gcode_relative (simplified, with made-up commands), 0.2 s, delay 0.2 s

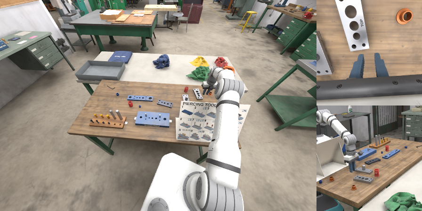R 784 82 87, 0 0 -100, 43 -90 0, 21. Base. Camera -12 182 767, 56 26 -78, 42 -91 0

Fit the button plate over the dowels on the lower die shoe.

G91 G1 X-0.1 Y0.7 Z0.0
M100 (base) 23.3 -2.4 2.4
